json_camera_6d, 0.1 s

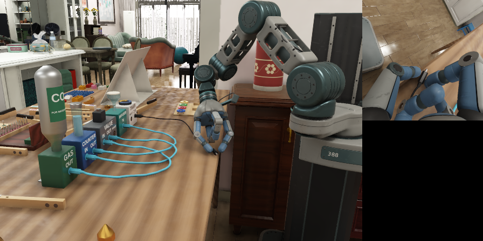R 105 83 968, 8 88 -46, -99 2 -14, 17, tips 0 -18 157, 21 0 125, 0 18 157, 24 0 98. Base. Camera 380, 0 -96 -29
{"arm": {"position": [0.105, 0.083, 0.968], "rotation": [0.119, -0.469, -0.875, -0.989, 0.019, -0.144], "gripper": 0.017, "thumb": [0.000, -0.018, 0.157], "index": [0.021, 0.000, 0.125], "middle": [0.000, 0.018, 0.157], "ring": [0.024, 0.000, 0.098]}, "base": [0.000, 0.000, 0.000]}

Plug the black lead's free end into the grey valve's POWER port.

{"arm": {"position": [0.108, 0.083, 0.971], "rotation": [0.222, -0.471, -0.854, -0.974, -0.060, -0.221], "gripper": 0.017, "thumb": [0.000, -0.018, 0.157], "index": [0.021, 0.000, 0.125], "middle": [0.000, 0.018, 0.157], "ring": [0.024, 0.000, 0.098]}, "base": [0.000, 0.000, 0.001]}
